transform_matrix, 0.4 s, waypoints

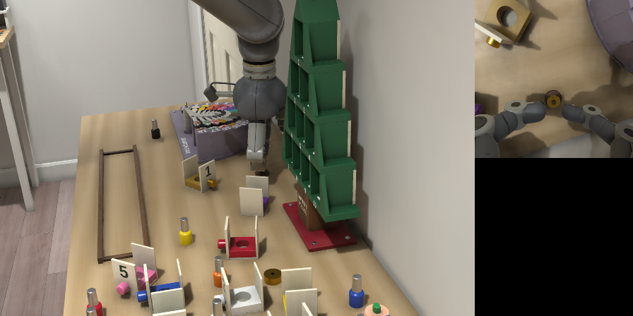R 732 -192 31, 5 8 -100, 80 59 8, 19, tips 0 -22 158, 30 124 158, 0 20 161, -30 124 157. Camera -6 -944 513, 61 68 -41, 72 -69 -6
matrix: -0.592 0.805 0.047 0.732 0.805 0.588 0.076 -0.192 0.034 0.083 -0.996 0.031; gripper: 0.019; thumb: 0.000 -0.022 0.158; index: 0.030 0.124 0.158; middle: 0.000 0.020 0.161; ring: -0.030 0.124 0.157

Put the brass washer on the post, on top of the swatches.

matrix: -0.590 0.806 0.050 0.733 0.807 0.586 0.075 -0.190 0.031 0.084 -0.996 0.016; thumb: 0.000 -0.021 0.158; index: 0.030 0.125 0.156; middle: 0.000 0.021 0.161
